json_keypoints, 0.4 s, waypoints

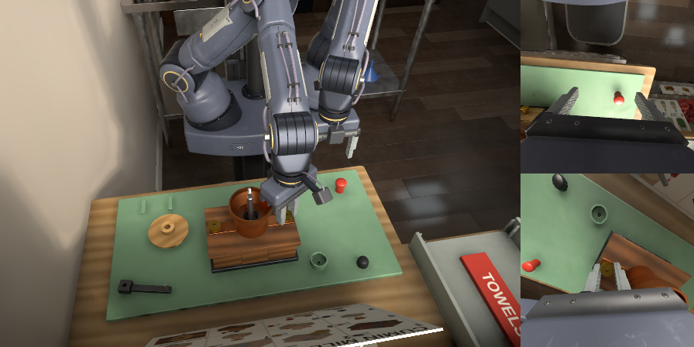R 512 -20 108, 0 0 -100, 54 -84 0, 24. L 351 114 104, 0 0 -100, 1 100 0, 105. Base. Camera 977 -151 758, -67 11 -74, 17 99 0
{"right": {"points": [511.9, -19.5, 228.5, 499.8, -1.3, 108.5, 523.4, -38.2, 108.5]}, "left": {"points": [351.1, 114.2, 224.0, 351.2, 176.9, 104.0, 350.1, 51.4, 104.1]}, "base": [0.0, 0.0, 0.000]}

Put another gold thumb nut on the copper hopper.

{"right": {"points": [512.3, -18.9, 227.9, 511.0, -9.0, 107.9, 512.6, -29.1, 107.9]}, "left": {"points": [351.0, 114.2, 223.8, 351.0, 177.0, 103.9, 350.0, 51.6, 103.8]}, "base": [0.1, 0.1, 0.000]}
